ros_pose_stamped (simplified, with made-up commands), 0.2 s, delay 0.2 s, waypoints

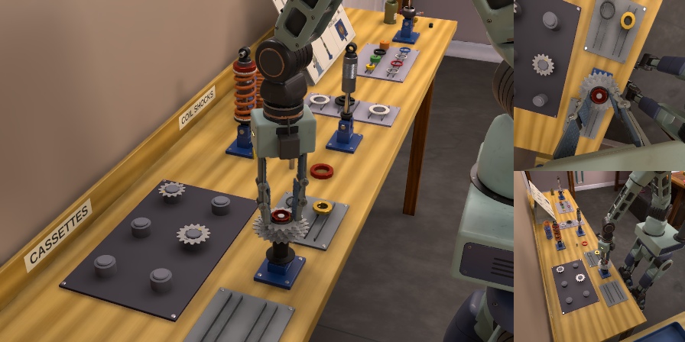R 396 36 132, 0 0 -100, -84 -54 0, 40. Base. Camera 68 949 806, 32 -79 -53, -93 -38 0
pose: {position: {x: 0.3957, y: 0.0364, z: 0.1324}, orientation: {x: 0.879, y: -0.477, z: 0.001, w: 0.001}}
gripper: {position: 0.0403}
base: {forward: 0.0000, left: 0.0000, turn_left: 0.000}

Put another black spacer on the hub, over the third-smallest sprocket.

pose: {position: {x: 0.3955, y: 0.0366, z: 0.1319}, orientation: {x: 0.879, y: -0.477, z: 0.003, w: 0.003}}
gripper: {position: 0.0485}
base: {forward: 0.0000, left: -0.0001, turn_left: 0.000}
